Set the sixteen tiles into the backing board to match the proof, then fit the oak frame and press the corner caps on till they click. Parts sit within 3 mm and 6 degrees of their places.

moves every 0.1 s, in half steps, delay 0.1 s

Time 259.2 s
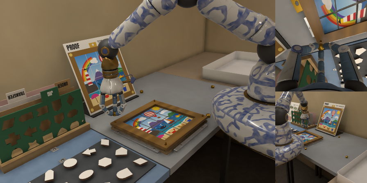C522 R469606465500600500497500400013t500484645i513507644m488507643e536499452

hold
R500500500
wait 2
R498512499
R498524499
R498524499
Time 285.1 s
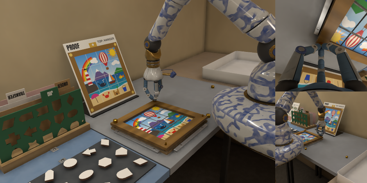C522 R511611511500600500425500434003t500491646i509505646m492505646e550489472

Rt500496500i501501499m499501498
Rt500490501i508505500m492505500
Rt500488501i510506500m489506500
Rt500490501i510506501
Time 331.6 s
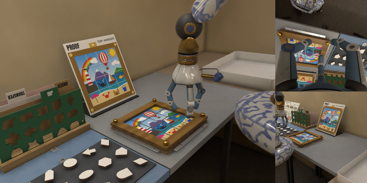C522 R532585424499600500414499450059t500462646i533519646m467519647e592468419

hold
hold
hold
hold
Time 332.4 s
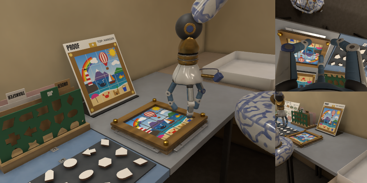C522 R532585424500600500414500450059t500462646i533519646m467519647e592468419

done
